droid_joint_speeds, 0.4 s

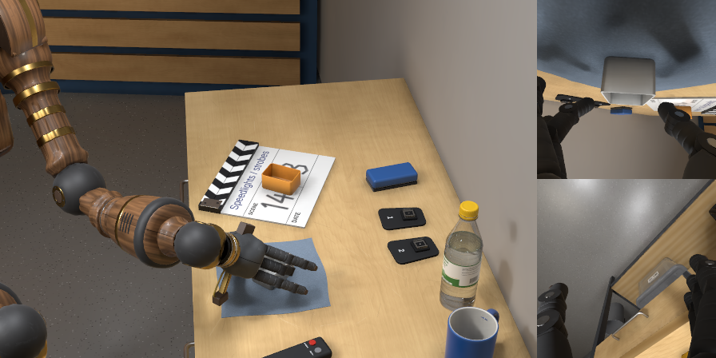R joints 53 0 62 0 -114 -90, 699 -236 94, 0 0 -100, 0 100 0, 126, tips 0 -75 145, 23 74 147, 0 74 147, -23 74 147. L joints 37 -11 67 -60 -103 -9, 644 319 50, 0 76 -65, -100 0 0, 69, tips 0 44 145, 23 -88 140, 0 -43 147, -23 -86 140. Torso joints 795. Camera 1464 -640 1122, -53 62 -58, 77 64 -2

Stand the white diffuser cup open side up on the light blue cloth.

[0.00, 0.00, 0.00, 0.00, 0.00, 0.00, 0.00, 0.000, 0.000, 0.000, 0.000, 0.000, 0.000, 0.000, 0.000, 0.000, 0.000, 0.000, 0.000, 0.13, -0.16, 0.20, -0.23, -0.18, -0.26, 0.36, 0.000, 0.000, 0.000, 0.000, -0.017, -0.012, 0.000, 0.000, 0.000, 0.000, -0.018, -0.012, 0.000]
